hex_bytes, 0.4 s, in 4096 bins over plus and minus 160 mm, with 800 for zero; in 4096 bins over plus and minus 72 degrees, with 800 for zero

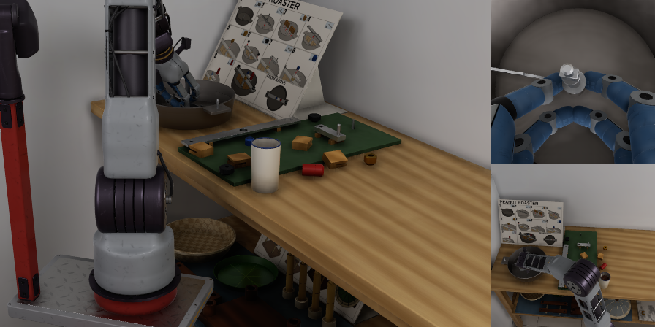R -145 610 1874, 28 87 42, 79 4 -61, 14, tips 18 -14 146, 18 16 146, -18 5 142, -18 -5 142. Camera 656, 1 38 92, 100 -2 0

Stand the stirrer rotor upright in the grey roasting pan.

7EE80182A800800800EAC7F66868CD800A0193480095C8E88006A58E7
